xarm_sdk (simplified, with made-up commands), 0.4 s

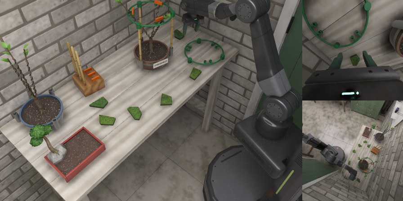R 705 47 114, 18 -2 -98, 9 100 0, 62. Base. Camera -382 863 1062, 59 -30 -75, -48 -88 -2
arm.set_servo_cartesian([704.9, 46.8, 113.9, -179.9, 10.4, 174.8])
arm.set_gripper_position(483)
base.move(0.0, 0.0, 0.0)

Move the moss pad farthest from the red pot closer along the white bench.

arm.set_servo_cartesian([802.0, 45.4, 64.1, -180.2, 12.2, 182.6])
